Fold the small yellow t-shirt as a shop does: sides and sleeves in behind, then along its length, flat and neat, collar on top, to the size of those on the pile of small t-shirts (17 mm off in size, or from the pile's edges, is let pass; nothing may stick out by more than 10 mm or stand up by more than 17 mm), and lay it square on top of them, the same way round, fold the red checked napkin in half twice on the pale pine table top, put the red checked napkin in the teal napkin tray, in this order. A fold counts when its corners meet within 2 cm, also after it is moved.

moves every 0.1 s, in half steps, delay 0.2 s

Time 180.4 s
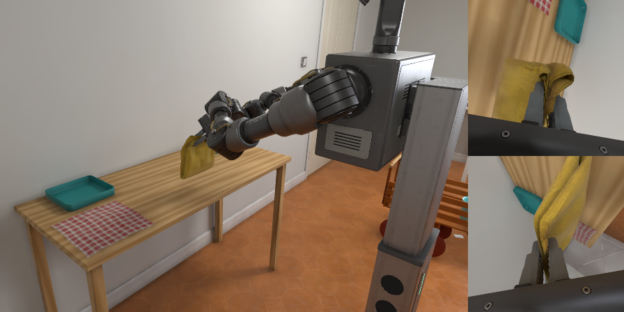C520 R479606599417551478555571456009e595547625 L461606579427567515445429544008e497576503

hold
hold
hold
hold
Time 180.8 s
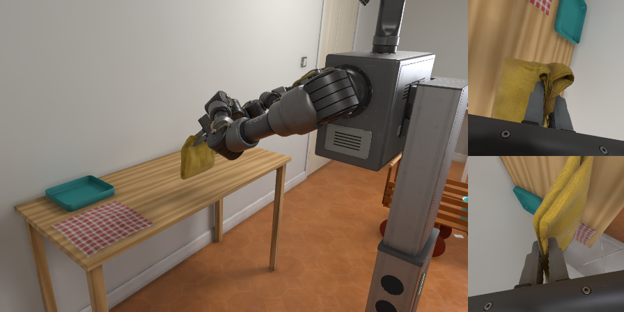C520 R479606599417551478555571456009e595547625 L461606579427567515445429544008e497576503

hold
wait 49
Re511528499
Re516548496
Re517556493
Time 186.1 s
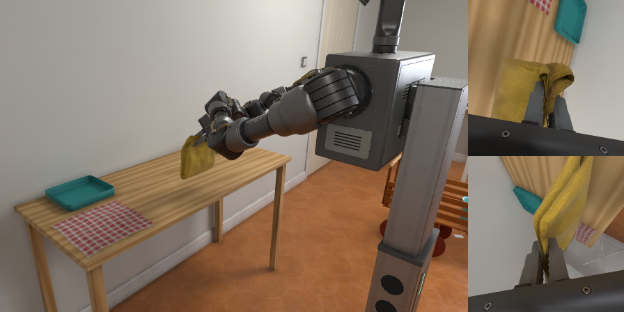C520 R479605599417551478555571456009e595549625 L461606579427567515445429544008e497576503

Re513552490
Re510558485
Re509554483
Re507552480
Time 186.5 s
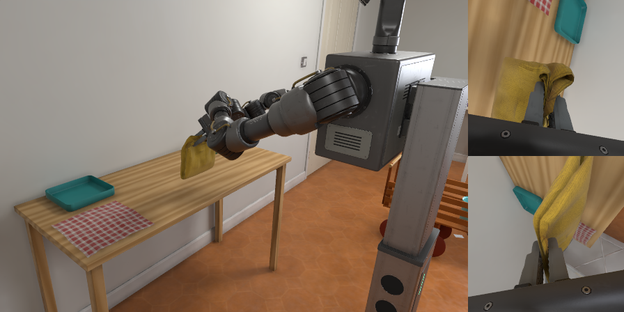C520 R479606600417551478555571456009e598561623 L461606579427567515445429544008e497576503

R500498500498500501500e503552476
Re501552472
R500500500e497552470
Re493550467
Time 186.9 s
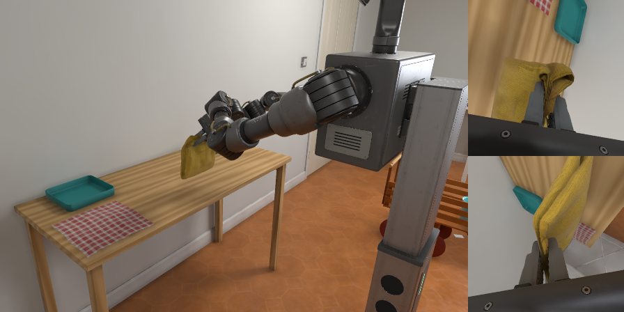C520 R479605600417551478555571456009e599571619 L461606579427567515445429544008e497576503

Re492546465
Re490544462
R502498499e490540462
R506498499500502500500e498528476 L503496501500502500500
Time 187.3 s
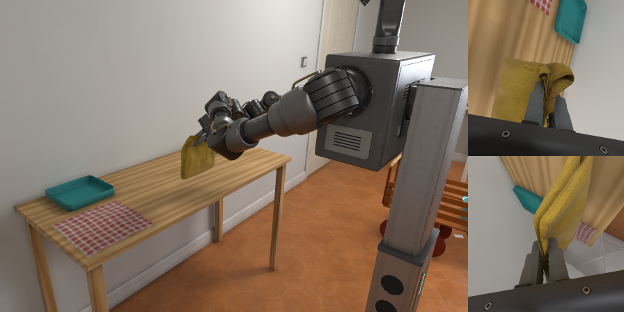C520 R479606600417551478555571456009e598581611 L461606579427567515445429544008e497576503

R509494500500506500500e507518492 L505494502500506500500
R515492498500508500500 L510492501500508500500
R520490498500510500500 L513492502498510501500
R526490497500514500500 L518490504500512500500
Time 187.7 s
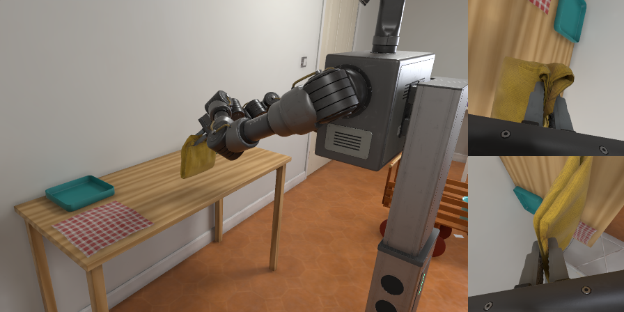C520 R480605599416551480554571454009e599586608 L462606579427567517446429546008e497577503

R529488495500516500500 L521488504500516500500e504518486
R535486492499518498500 L524484505500518500500e505522484
R536482491499520498500 L524482505498520501500e507522484
R540482489498522501500 L526482506500522500500
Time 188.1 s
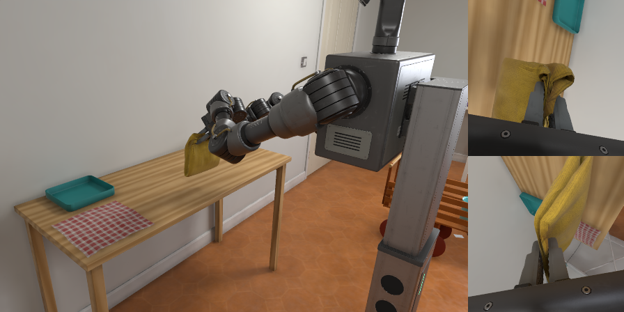C520 R486603599415551488549571449009e605589608 L465603580429567524451429551008e498581500

R538482490498522501500 L526482506500522500500
R538480490500522500500 L527480508500522500500e513524490
R538480490500522500500 L527480508500522500500e515526490
R539482488500522500500 L528482505500522500500e517524490
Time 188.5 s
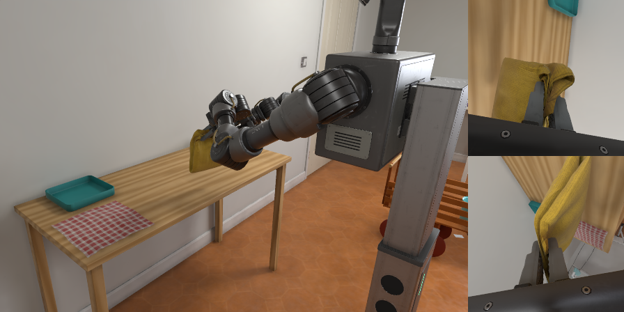C520 R494599597414551501541570442009e610593607 L471599581434566534459429558008e501585499

R538484486500522500500 L528484505500522500500
R538490486500522500500 L531490506500522500500
R540496485500524500500 L532496508500524500500
R540500485499524498500 L532500508500524500500e515522490
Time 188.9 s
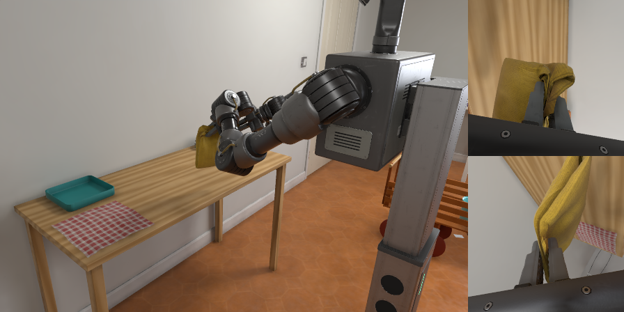C520 R502595594415551515531570436009e612596605 L476596583440567544468430563008e505590497

R540502485499524498500 L532500508498524501500
R537500484500524500500e487534452 L533500507500526500500
R537500484500524500500e483554416 L533500507500526500500
R536500487500524500500e482558402 L533500507500524500500e525520495
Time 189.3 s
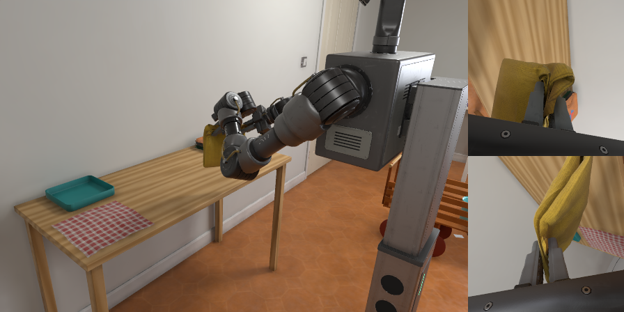C520 R510595591419551529520570432009e612601599 L483596584448567553480430568008e509594496

R536500487501524497500e490544416 L533500507500524500500e529522495
R533500486502522499500e496526447 L531498506500522500500e534520499
R530500488500520500500e497514470 L529498507500518500500e534516504
R523500492500516500500e497510479 L524500507500516500500e531514506
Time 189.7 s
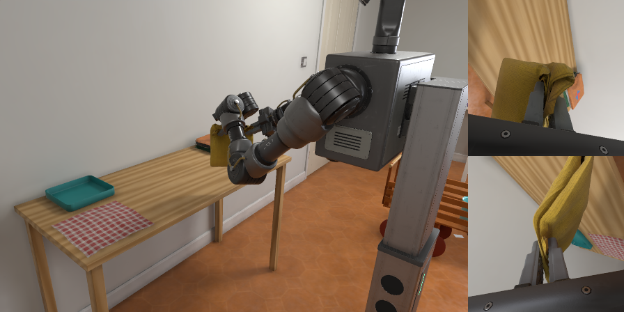C520 R517595588425551542509570429008e610610583 L490596586459567562492430571008e515598496

R519500494500514500500e497510481 L519500505501514502500e526512506
R514500492500510500500e497506486 L513500502501510502500e524510505
R510500492500508500500e497504490 L510500501500506500500e521506504
Re497500495 L505500502500504500500e510502501
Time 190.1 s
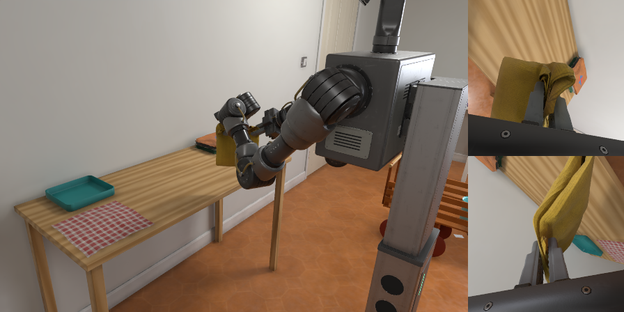C520 R522595587430551550501570429008e610612579 L494596587465566566500429571008e521601497

Le502500499
hold
hold
hold
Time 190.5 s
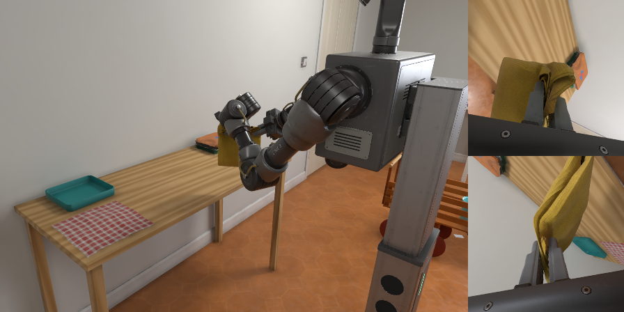C520 R523595586431551551499570429008e609612578 L495596587467567567501429571008e523601498

R502498499
hold
hold
hold
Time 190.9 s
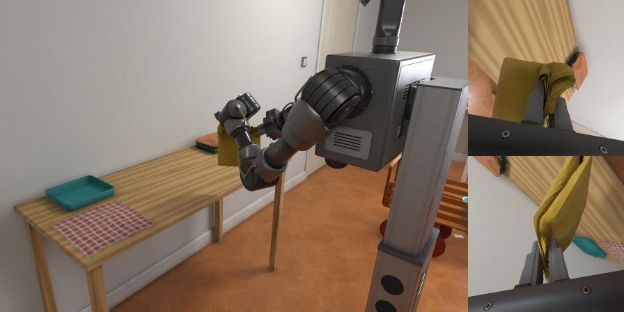C520 R523595586431551551499570429008e609612578 L495596587467567567501429571008e522601497

hold
hold
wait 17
B502500501
B510500505
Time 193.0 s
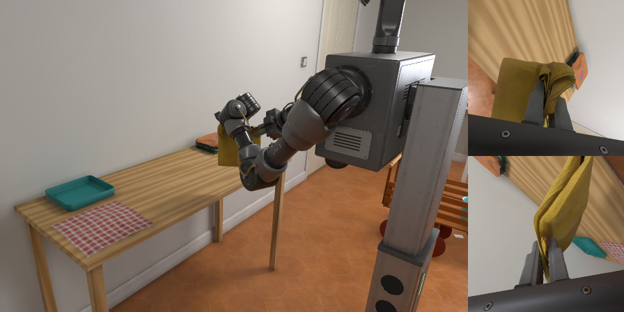C520 R523595586431551551499570429008e609612578 L495596587467567567501429571008e522601497

B521500511
B533501518
L491506505 B544501523
L492504502 B553501526
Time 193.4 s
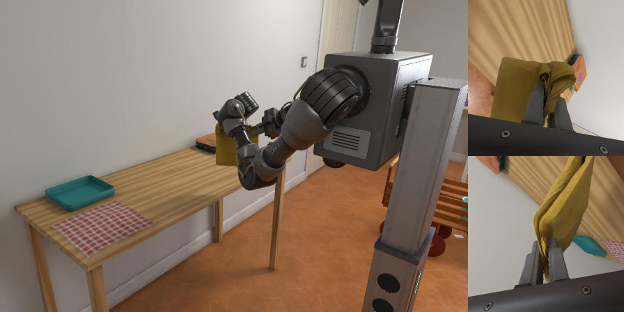C520 R517595587430551550500570429008e600612583 L490595588465566566500429571008e516601500

B559502529
B563502533
R499500498 B566502534
B566502533
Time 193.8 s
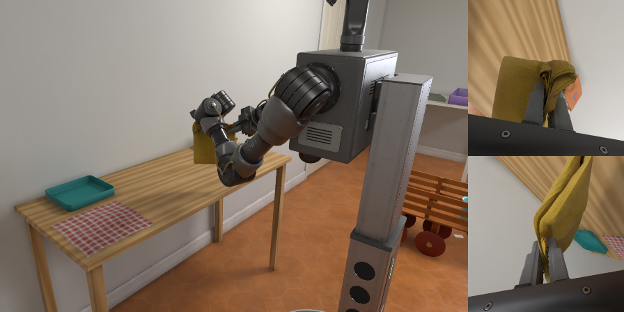C520 R490595594426551544507570429008e572612597 L462596592460567563494429571008e496601507

L497500499 B564502533
B559502530
B552501526
B544501522
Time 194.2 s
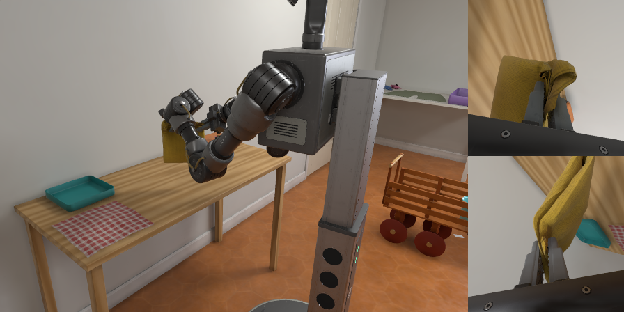C520 R457596599422551536514570430008e540612610 L429596594454567559487430570008e473601512

B534501518
L504498500 B523501512
B510500503
L508494498 B504500496
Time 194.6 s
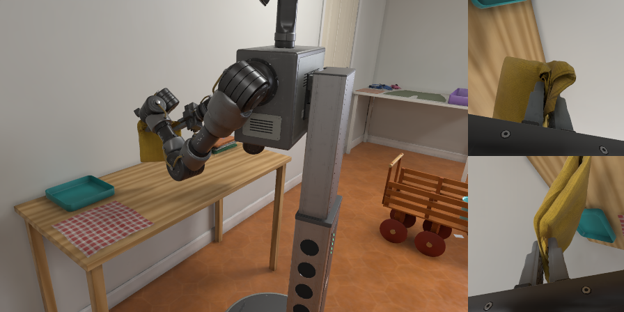C520 R436596600420551531518570431008e521612615 L409596593451567556482430569008e459601514

B505500488
B510500477
R496502505 L496504505 B515500465
R495504507 B519500455
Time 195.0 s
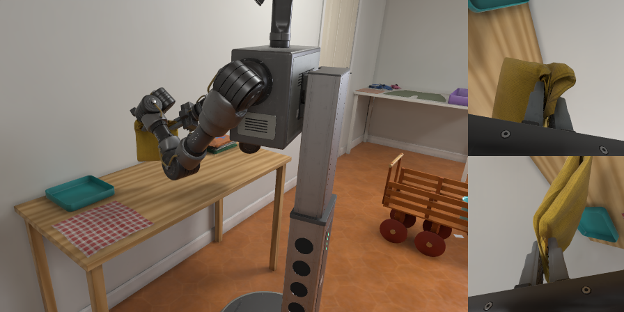C520 R436595602420551533516570431008e521612617 L409595597451566557484429569008e456601519

L498502505 B523499446
B527499438
B530498431
L499502503 B532498426
